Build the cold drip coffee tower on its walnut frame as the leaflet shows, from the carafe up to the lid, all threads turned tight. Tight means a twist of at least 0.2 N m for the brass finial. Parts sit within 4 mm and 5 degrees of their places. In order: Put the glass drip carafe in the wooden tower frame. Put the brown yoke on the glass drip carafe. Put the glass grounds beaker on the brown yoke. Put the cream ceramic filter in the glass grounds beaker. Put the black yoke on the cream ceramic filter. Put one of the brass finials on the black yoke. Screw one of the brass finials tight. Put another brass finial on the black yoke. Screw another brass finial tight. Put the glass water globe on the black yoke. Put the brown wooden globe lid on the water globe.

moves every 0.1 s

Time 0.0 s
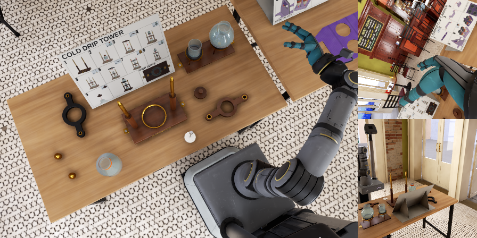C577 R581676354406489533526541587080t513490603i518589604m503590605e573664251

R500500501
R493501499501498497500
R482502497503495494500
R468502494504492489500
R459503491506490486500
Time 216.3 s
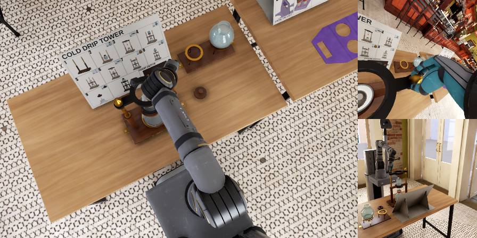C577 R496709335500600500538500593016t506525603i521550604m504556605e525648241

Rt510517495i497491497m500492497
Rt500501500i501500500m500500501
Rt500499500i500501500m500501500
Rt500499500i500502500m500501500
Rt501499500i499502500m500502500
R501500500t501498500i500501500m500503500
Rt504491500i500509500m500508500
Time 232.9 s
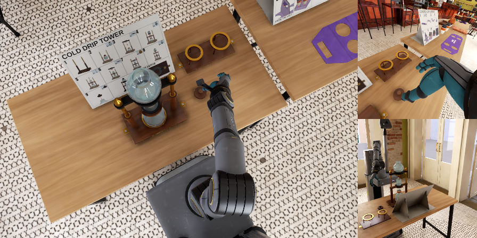C577 R534737341462587532576510564068t513499604i518580605m503579605e529648247

R513564508506484501500e456523577
R511564508507485501500e459537582
R507564508507487501500e470547580
R502565509507489501500e479556573
R496558509506492501500
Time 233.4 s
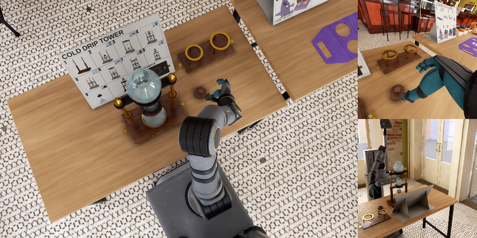C577 R539767345454583530559503581068t513499604i518580605m503579605e515664281

R491547508505494501500
R490531506
hold
hold
R499501500
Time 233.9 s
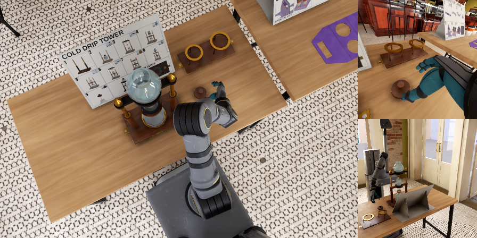C577 R537780348451582531554500584068t513499604i518580605m503579605e512676292

hold
hold
R496507503t500507500i500495500m500495500
R492514506t500512500i500489500m500489500
R488521508t500513500i500489500m500488500
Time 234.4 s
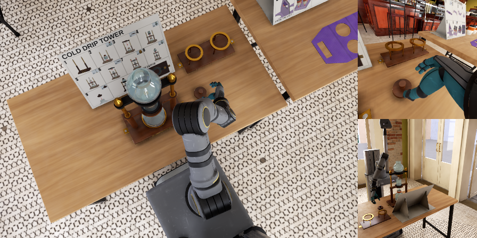C577 R535783349451582531554500584054t513506604i518573606m503573606e511678293

R487523509t500510500i500489500m500489500
R487523509t500504500i500496500m500495500
R487521508t500503500i500496500m500497500
R489517507e490517505
R492513505t500507499i500495499m500497499
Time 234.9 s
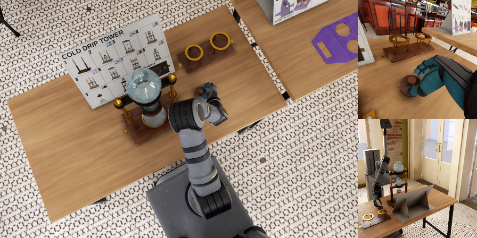C577 R530792352451582531554500584038t513514604i517565606m503565606e508686296

R496507503t499500500i500499500m500499500
Rt499500500
Rt500498500
R500500500t500499500
hold
Rt501505500i500495500m500495500
Rt500505501i502497501m500497501
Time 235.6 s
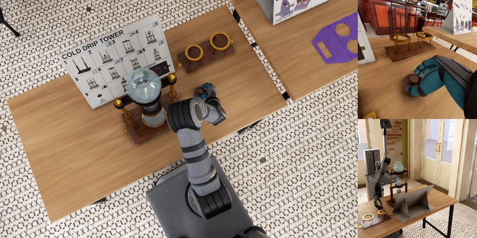C577 R529793353451582531554500584035t512515604i517563606m503563606e507688297

Rt500508500i502493499m500493498
Rt501508500i501493499m500493498
Rt501509500i500493499m500493498
Rt501509499i499493498m500494498
Rt501509499i499493498m500494498
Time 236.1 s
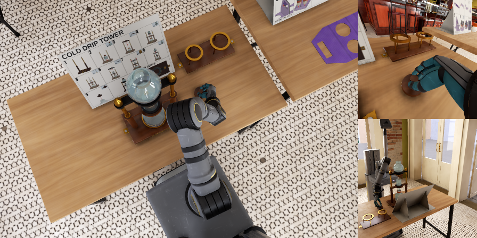C577 R529793353451582531554500584014t513526605i519554605m503553603e507688297

Rt501511498i499493498m500494498
Ri499493497m500494497
Rt500511497i500493498m501494497
Rt499512497
Rt498512497
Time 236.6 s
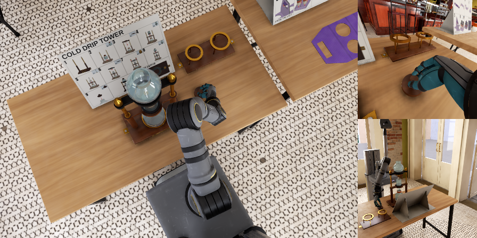C577 R529793353451582531554500584012t514526605i519552604m504551602e507688297

Ri499494498
hold
R500499500
R500492500
R500485500
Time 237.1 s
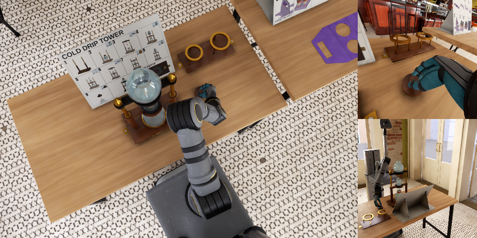C577 R529793353451582531554500584013t512526606i519552604m504551602e507687297

R500479500
R500480500
R500486500
hold
hold
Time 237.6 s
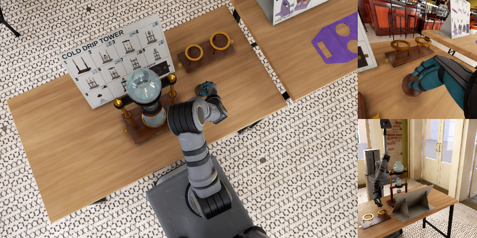C577 R529786353451582531554500584013t512526606i519552604m504551603e508681294

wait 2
Re513494501
Re528488502
Re540485501
Re543486500
Re544489498
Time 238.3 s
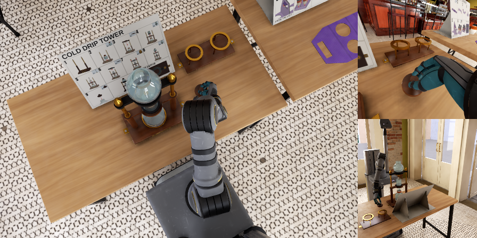C577 R529786353452582531554500584013t512526606i519552604m504551603e519677294

Re543492497
Re542494496
R501497501e539495494
R500486501500500500500e527488488
R500472501
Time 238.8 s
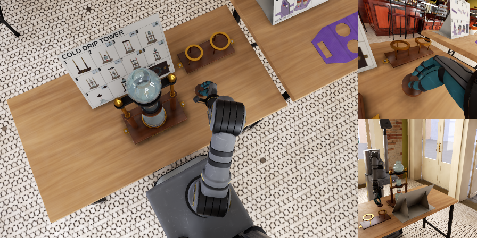C577 R529786353452582531554500584013t512526606i519552604m504552603e536674291

R499455501499501500500
R499442502499502500500
R498434502499503501500
R496431502499504501500
R494431501498505501500
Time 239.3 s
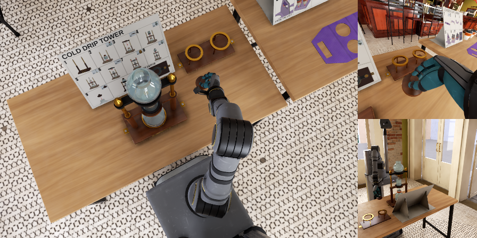C577 R529761354452582532557501582013t512526606i519552604m504552603e534658274

R491431500498505500500
R489431499499506500500
R487432499499506500500
R484432498499507501500
R483433497498507501500
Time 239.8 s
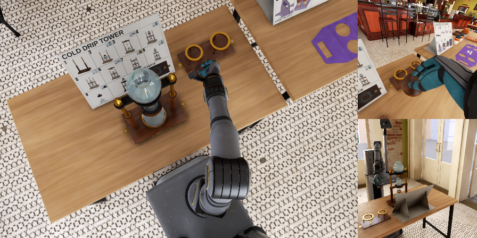C577 R524731353455582535565503576013t512526606i519552604m504552603e528649251

R480433495499507501500
R478434493499508500500
R476435492499508500500
R474437490498508500500
R472438488498508501500
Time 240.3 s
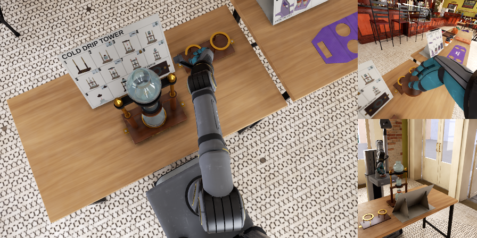C577 R515702350459583539573505568013t512526606i519551604m504552603e524648236

R469440486499508501500
R467442484499509500500
R464444481499509500500
R461448478498509500500
R459452474498508501500
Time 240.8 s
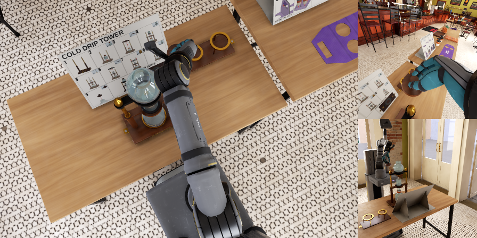C577 R500677343464583542582506557013t512526606i519551604m504552603e522649232

R456458470498508501500
R454467466499507501500
R455484464499507501500
R459502466499506500500
R472518476498505500500
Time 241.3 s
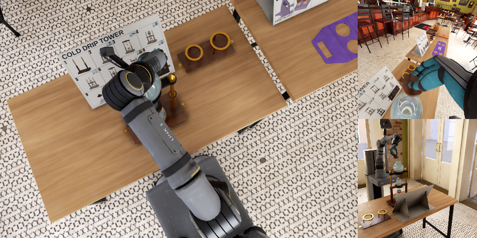C577 R482665329467583545587508549013t512526606i519551604m504552603e521649234

R486524488
R496519497
R500510500
hold
hold
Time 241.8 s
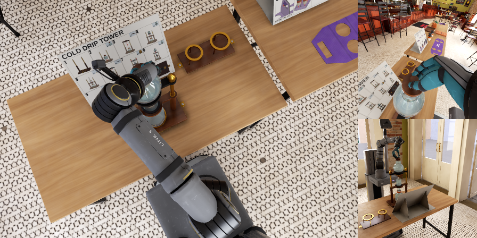C577 R477672325469584545589509545013t512526606i519551604m504552603e521649233

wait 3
R500500502
hold
hold
R501500502
hold
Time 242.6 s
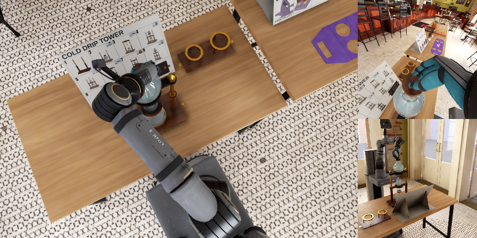C577 R477672325469584545589509545013t512526606i519551604m504552603e521649233

hold
R498504500
R496508499
R496510499
R498508500
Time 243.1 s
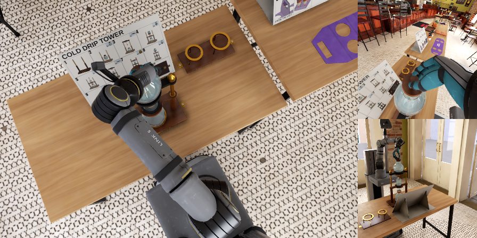C577 R476674325469584545589509545013t512526606i519551604m504552603e521649233

R500508501
R501509501
R501508501
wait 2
R500501501
hold
Rt500509498i500496499m500496498
Rt500503499i500499499m500498499
Rt500499500i500501500m500501500
Rt500499500i500501500
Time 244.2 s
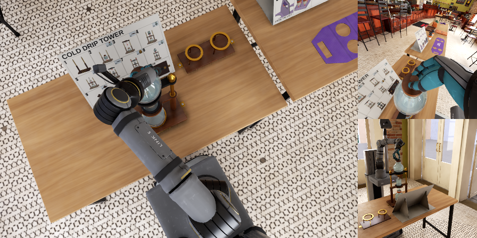C577 R476677325469584545589509546014t512525606i519552604m504552602e521649233

Rt500498500i500502500m500502500
Rt500498500i500503500m500503500
Rt500493499i500506500m500507501
Rt500492499i499508501m500509502
Rt501494499m500507502
Rt501498499i499503501m500503501
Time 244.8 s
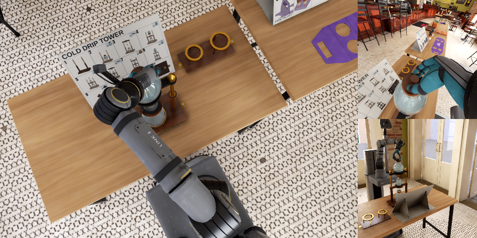C577 R476677325469584545589509545028t512518605i518559604m504560604e521649233

Rt501500500i500500501m500500502
hold
hold
Rm499500501
Rm499501501
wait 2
R503493497t500495500i500505500m499507500
R507484492t500490500i500511500m499514500
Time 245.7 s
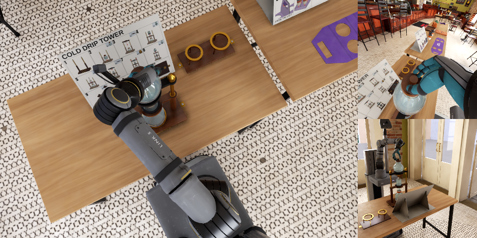C577 R476677324469584545589508545032t513517605i518561605m503561606e521649232

R512474485t500485500i500516500m500519499
R515469479t500484500i500516500m501515500
R519467472
R522467466
R524469464
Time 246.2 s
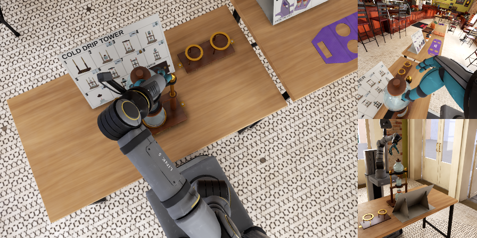C577 R484663312469584545589509546070t513498605i518580606m504581606e522651222

R523472465
R519477471
R515483478
R509490487
hold
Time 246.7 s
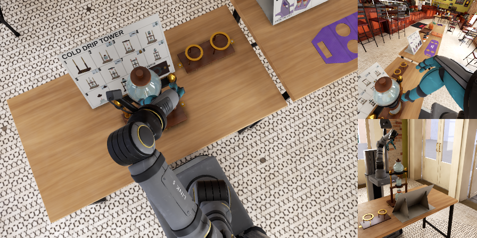C577 R490654301469584545589509546070t513498605i518581606m504581606e524654213

hold
hold
hold
hold
hold
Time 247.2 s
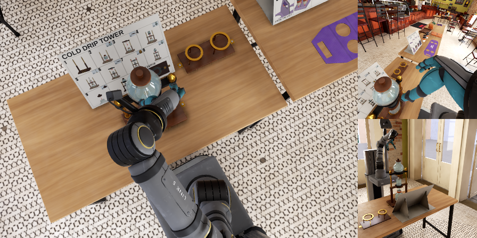C577 R490654301469584545589509546070t513498605i518581606m504581606e524654213

hold
hold
